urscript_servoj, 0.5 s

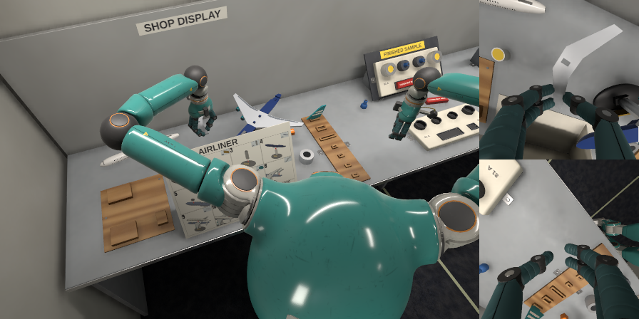R joints 116 70 -107 98 -69 73 54, 488 -252 135, 0 0 -100, -99 17 0, 17, tips 0 -17 145, 12 16 147, -12 17 146. L joints 96 104 -86 111 -76 82 -16, 383 437 146, 0 1 -100, 74 -67 -1, 10, tips 0 13 144, 12 -14 146, -12 -13 146. Torso joints 472. Base. Camera -313 147 930, 59 14 -80, 19 -98 -3
servoj([2.0331, 1.2147, -1.8590, 1.7093, -1.2005, 1.2685, 0.9486]) # right
rq_move(221) # right
set_thumb([0.000, -0.017, 0.145]) # right
set_index([0.012, 0.016, 0.147]) # right
set_middle([-0.012, 0.017, 0.146]) # right
servoj([1.6729, 1.8133, -1.4978, 1.9376, -1.3278, 1.4341, -0.2744]) # left
rq_move(236) # left
set_thumb([0.000, 0.013, 0.144]) # left
set_index([0.012, -0.014, 0.146]) # left
set_middle([-0.012, -0.013, 0.146]) # left
set_torso([0.472])
set_base([0.000, 0.000, 0.0000])

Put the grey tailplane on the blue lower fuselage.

servoj([2.0330, 1.2158, -1.8591, 1.7110, -1.2004, 1.2677, 0.9490]) # right
set_thumb([0.000, -0.018, 0.146]) # right
set_middle([-0.012, 0.017, 0.147]) # right
servoj([1.8383, 1.4622, -1.5451, 1.7553, -1.2947, 1.4897, 0.2503]) # left
rq_move(255) # left
set_thumb([0.000, -0.018, 0.125]) # left
set_index([0.012, 0.017, 0.129]) # left
set_middle([-0.012, 0.014, 0.131]) # left
